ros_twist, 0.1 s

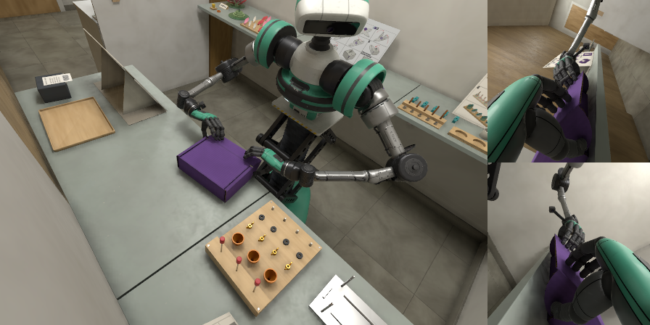R 416 -134 869, 23 69 -69, -42 71 57, 58, tips 15 9 124, 20 84 125, 4 82 125, -12 77 122, -28 78 109. L 384 65 867, 44 -58 -68, 14 80 -59, 60, tips 16 -10 124, 20 -86 126, 4 -84 125, -12 -81 122, -27 -83 109. Base. Camera 903 476 1574, -51 -45 -73, -74 67 11

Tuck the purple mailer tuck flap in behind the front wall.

right_twist: {linear: {x: 0.015, y: -0.006, z: 0.001}, angular: {x: 0.03, y: -0.08, z: -0.09}}
right_gripper: {position: 0.056}
right_thumb: {thumb_x: 0.000, thumb_y: 0.000, thumb_z: 0.000}
right_index: {index_x: 0.000, index_y: 0.000, index_z: 0.000}
right_middle: {middle_x: 0.000, middle_y: 0.000, middle_z: 0.000}
right_ring: {ring_x: 0.000, ring_y: 0.000, ring_z: 0.000}
right_little: {little_x: 0.000, little_y: 0.000, little_z: 0.000}
left_twist: {linear: {x: -0.002, y: 0.012, z: 0.000}, angular: {x: 0.03, y: -0.03, z: 0.01}}
left_gripper: {position: 0.045}
left_thumb: {thumb_x: 0.000, thumb_y: 0.000, thumb_z: 0.000}
left_index: {index_x: 0.000, index_y: 0.000, index_z: 0.000}
left_middle: {middle_x: 0.000, middle_y: 0.000, middle_z: 0.000}
left_ring: {ring_x: 0.000, ring_y: 0.000, ring_z: 0.000}
left_little: {little_x: 0.000, little_y: 0.000, little_z: 0.000}
cmd_vel: {linear: {x: 0.000, y: 0.000}, angular: {z: 0.00}}
